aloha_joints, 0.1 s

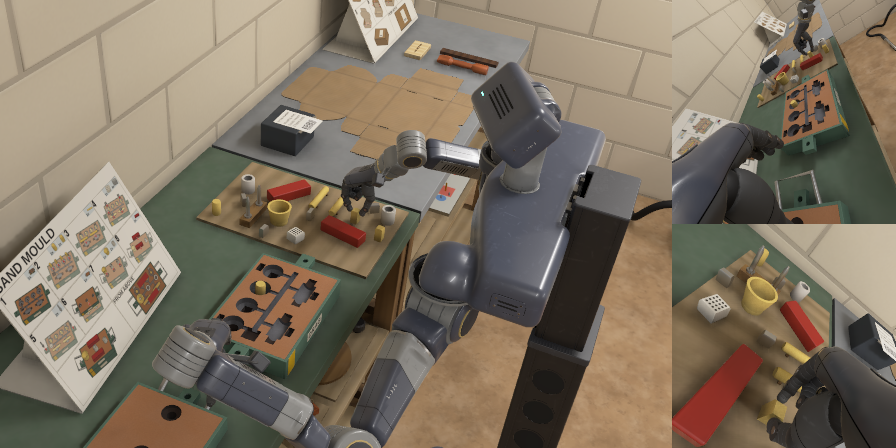R joints 84 61 -88 122 43 -77 39, 432 -293 910, 0 0 -100, 100 -9 0, 8, tips 15 31 124, 15 63 125, 6 44 74, -10 40 66, -21 39 59. L joints 77 72 -43 74 107 -115 -64, 391 422 1063, 6 -16 -98, -34 92 -17, 96, tips 15 12 123, 21 -106 124, 4 -106 125, -13 -107 122, -28 -104 102. Torso joints 550. Base. Camera -111 1221 2109, 29 -74 -61, -91 -41 7
[1.352, 1.258, -0.759, 1.294, 1.874, -2.012, -1.115, 1.00, 0.015, 0.012, 0.123, 0.021, -0.106, 0.124, 0.004, -0.106, 0.125, -0.013, -0.107, 0.122, -0.028, -0.104, 0.102, 1.461, 1.072, -1.535, 2.126, 0.751, -1.342, 0.676, 0.08, 0.015, 0.031, 0.124, 0.015, 0.063, 0.125, 0.006, 0.044, 0.074, -0.010, 0.040, 0.066, -0.021, 0.039, 0.059, 0.550, 0.000, 0.000, 0.000]

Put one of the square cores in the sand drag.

[1.352, 1.258, -0.759, 1.294, 1.874, -2.012, -1.115, 1.00, 0.015, 0.012, 0.123, 0.021, -0.106, 0.124, 0.004, -0.106, 0.125, -0.013, -0.107, 0.122, -0.028, -0.104, 0.102, 1.460, 1.071, -1.536, 2.126, 0.750, -1.342, 0.676, 0.00, 0.015, 0.035, 0.124, 0.015, 0.058, 0.125, 0.006, 0.044, 0.074, -0.010, 0.040, 0.065, -0.021, 0.040, 0.059, 0.550, 0.000, 0.000, 0.000]
